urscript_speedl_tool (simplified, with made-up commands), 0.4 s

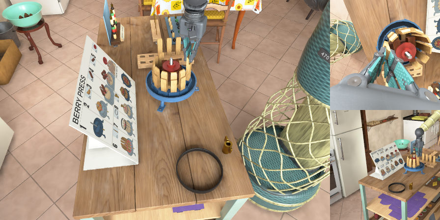R 88 511 692, 0 100 1, -92 -1 40, 8. Base. Camera 726, -1 77 64, 100 1 0

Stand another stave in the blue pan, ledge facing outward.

speedl(in_tool([0.001, -0.001, 0.030, 0.00, 0.00, 0.00]), a=5)
rq_move(255)
set_base([0.000, 0.000, 0.000])
